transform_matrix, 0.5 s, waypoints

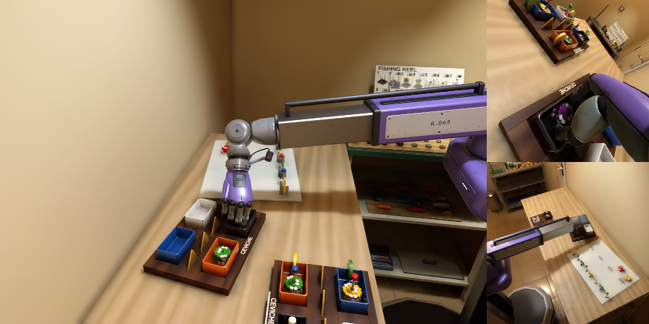R 693 238 41, 8 2 -100, -31 95 0, 20, tips 15 19 123, 15 73 123, 6 35 85, -8 32 77, -18 32 69. Base. Camera 522 957 599, 20 -87 -46, -97 -23 1
matrix: -0.948 -0.308 0.084 0.693 -0.308 0.951 0.023 0.238 -0.087 -0.004 -0.996 0.041; gripper: 0.020; thumb: 0.015 0.019 0.123; index: 0.015 0.073 0.123; middle: 0.006 0.035 0.085; ring: -0.008 0.032 0.077; little: -0.018 0.032 0.069
base: 0.000 0.000 0.000

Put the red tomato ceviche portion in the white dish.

matrix: -0.948 -0.308 0.084 0.693 -0.308 0.951 0.023 0.236 -0.087 -0.004 -0.996 0.042; gripper: 0.021; index: 0.015 0.075 0.123; middle: 0.006 0.036 0.086; ring: -0.008 0.032 0.078; little: -0.018 0.033 0.070
